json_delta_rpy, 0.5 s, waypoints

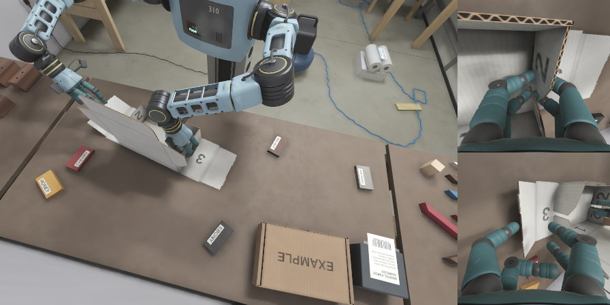R 481 -260 880, -1 56 -83, -1 83 56, 43, tips 19 -30 131, 19 30 131, -19 30 131, -19 22 85. L 471 107 823, 0 26 -97, -1 97 26, 0, tips 18 9 133, 19 -4 129, -19 -10 131, -19 5 129. Base. Camera 728 350 1489, -43 -15 -89, -43 90 6

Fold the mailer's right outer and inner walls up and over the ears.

{"right": {"position": {"x": -0.3, "y": 5.0, "z": -37.7}, "rotation": {"roll": 13.7, "pitch": 0.1, "yaw": -0.4}, "thumb": {"thumb_x": 0.0, "thumb_y": 0.1, "thumb_z": 0.0}, "index": {"index_x": 0.0, "index_y": -0.1, "index_z": 0.0}, "middle": {"middle_x": 0.0, "middle_y": -0.2, "middle_z": 0.0}, "ring": {"ring_x": 0.0, "ring_y": 0.1, "ring_z": 0.6}}, "left": {"position": {"x": 1.2, "y": 2.9, "z": 4.1}, "rotation": {"roll": 8.9, "pitch": -0.1, "yaw": -0.2}, "thumb": {"thumb_x": 1.8, "thumb_y": -18.1, "thumb_z": -14.3}, "index": {"index_x": 0.0, "index_y": 9.9, "index_z": -4.6}, "middle": {"middle_x": 0.0, "middle_y": 8.8, "middle_z": -3.0}, "ring": {"ring_x": 0.0, "ring_y": -12.6, "ring_z": -7.6}}, "base": {"forward": 0.0, "left": 0.1, "turn_left": 0.0}}
